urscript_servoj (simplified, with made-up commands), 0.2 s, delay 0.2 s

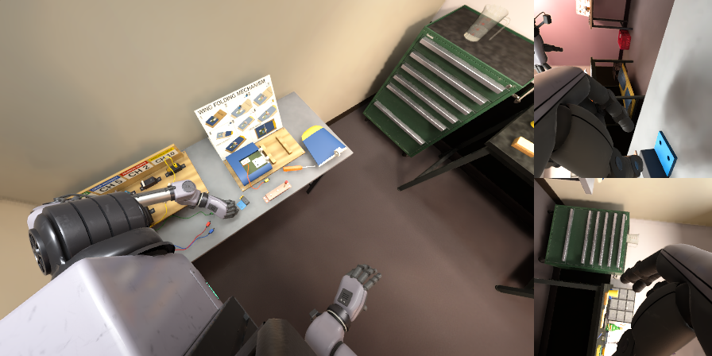R joints -40 17 137 153 31 161, 343 -266 205, 60 -62 -51, 78 60 17, 96, tips 15 -12 123, 26 105 124, 5 106 125, -16 106 122, -40 102 103. L joints -47 42 112 112 -35 -157, 216 273 55, 72 -18 -67, 15 98 -11, 14, tips 15 -26 124, 22 -67 125, 5 -44 74, -11 -40 66, -27 -38 59. Torso joints 716. Base. Head 46 69. Camera 199 40 873, 25 26 -93, 72 -70 0
right: servoj([-0.7022, 0.3018, 2.3996, 2.6634, 0.5425, 2.8061])
right: rq_move(0)
right: set_thumb([0.015, -0.012, 0.123])
right: set_index([0.026, 0.105, 0.124])
right: set_middle([0.005, 0.106, 0.125])
right: set_ring([-0.016, 0.106, 0.122])
right: set_little([-0.040, 0.102, 0.103])
left: servoj([-0.8146, 0.7267, 1.9626, 1.9577, -0.6069, -2.7348])
left: rq_move(218)
left: set_thumb([0.015, -0.026, 0.124])
left: set_index([0.022, -0.067, 0.125])
left: set_middle([0.005, -0.044, 0.074])
left: set_ring([-0.011, -0.040, 0.066])
left: set_little([-0.027, -0.038, 0.059])
set_torso([0.716])
set_base([0.000, 0.000, 0.0000])
set_head([0.8007, 1.1983])

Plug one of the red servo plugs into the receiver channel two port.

left: set_thumb([0.015, -0.025, 0.124])
left: set_ring([-0.011, -0.040, 0.067])
left: set_little([-0.027, -0.038, 0.060])
set_base([-0.014, -0.010, 0.1273])
